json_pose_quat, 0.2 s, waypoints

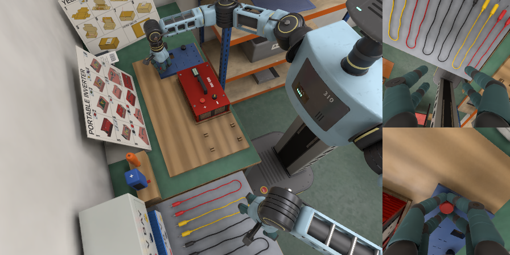R 492 -521 45, 0 0 -100, 50 -87 0, 0, tips 19 -5 131, 19 7 132, -19 8 131, -19 -5 131. L 420 241 183, 0 0 -100, 43 -90 0, 66, tips 18 41 131, 19 -41 131, -19 -41 131, -19 41 131. Base. Camera 578 235 896, -10 -43 -90, -93 36 -6
{"right": {"position": [0.492, -0.521, 0.045], "rotation": [0.000, 0.966, 0.258, -0.001], "gripper": 0.000, "thumb": [0.019, -0.005, 0.131], "index": [0.019, 0.007, 0.132], "middle": [-0.019, 0.008, 0.131], "ring": [-0.019, -0.005, 0.131]}, "left": {"position": [0.420, 0.241, 0.183], "rotation": [0.001, 0.976, 0.218, -0.001], "gripper": 0.066, "thumb": [0.018, 0.041, 0.131], "index": [0.019, -0.041, 0.131], "middle": [-0.019, -0.041, 0.131], "ring": [-0.019, 0.041, 0.131]}, "base": [0.000, 0.000, 0.000]}

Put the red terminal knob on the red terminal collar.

{"right": {"position": [0.490, -0.513, 0.082], "rotation": [0.000, 0.960, 0.280, -0.001], "thumb": [0.019, 0.001, 0.128], "index": [0.019, -0.003, 0.127], "middle": [-0.019, -0.002, 0.127], "ring": [-0.019, 0.006, 0.126]}, "left": {"position": [0.419, 0.241, 0.183], "thumb": [0.018, 0.042, 0.131]}}
